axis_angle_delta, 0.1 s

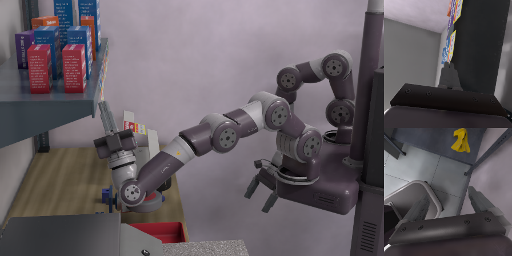R 309 -66 654, 31 41 -86, 91 -39 14, 94. L 400 630 1171, 48 -14 87, 70 65 -28, 0. Base. Camera -482 1559 1542, 53 -79 -32, -83 -56 1

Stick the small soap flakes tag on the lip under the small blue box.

right position: 0.0 0.0 0.0
left position: 0.1 0.0 0.1
base: 0.0 0.0 0.0
